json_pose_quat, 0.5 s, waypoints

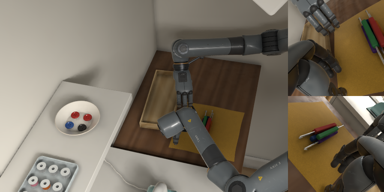R 569 -185 41, -1 0 -100, -31 95 1, 35, tips 17 21 124, 26 72 124, 6 72 125, -15 72 121. L 566 8 40, -1 0 -100, -28 96 0, 30, tips 17 -23 123, 26 -70 124, 6 -70 125, -15 -71 121. Base. Camera 289 951 1275, 27 -65 -71, -95 -31 -8
{"right": {"position": [0.569, -0.185, 0.041], "rotation": [0.003, 0.159, -0.987, -0.003], "gripper": 0.035, "thumb": [0.017, 0.021, 0.124], "index": [0.026, 0.072, 0.124], "middle": [0.006, 0.072, 0.125], "ring": [-0.015, 0.072, 0.121]}, "left": {"position": [0.566, 0.008, 0.040], "rotation": [0.003, 0.141, -0.990, 0.002], "gripper": 0.030, "thumb": [0.017, -0.023, 0.123], "index": [0.026, -0.070, 0.124], "middle": [0.006, -0.070, 0.125], "ring": [-0.015, -0.071, 0.121]}, "base": [0.000, 0.000, 0.000]}

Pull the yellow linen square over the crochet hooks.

{"right": {"position": [0.568, -0.183, 0.015], "rotation": [0.003, 0.159, -0.987, -0.002], "thumb": [0.017, 0.021, 0.123]}, "left": {"position": [0.566, 0.006, 0.015], "index": [0.026, -0.069, 0.124]}}
